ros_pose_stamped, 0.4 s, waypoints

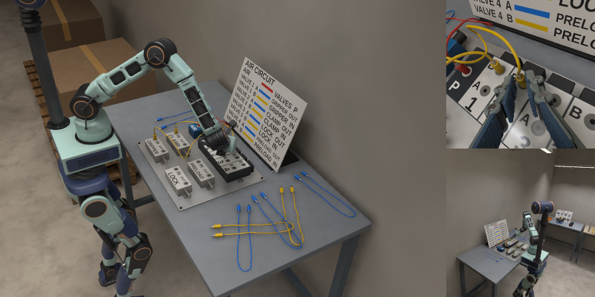R 521 -212 77, 50 55 -67, 71 -71 -5, 17. Base. Camera -188 -1448 1161, 38 70 -61, 88 -48 1
pose: {position: {x: 0.5213, y: -0.2122, z: 0.0769}, orientation: {x: -0.848, y: -0.340, z: -0.365, w: 0.177}}
gripper: {position: 0.0171}
base: {forward: 0.0000, left: 0.0000, turn_left: 0.000}

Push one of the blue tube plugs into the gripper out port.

pose: {position: {x: 0.5149, y: -0.2192, z: 0.0880}, orientation: {x: -0.847, y: -0.342, z: -0.368, w: 0.175}}
gripper: {position: 0.0229}
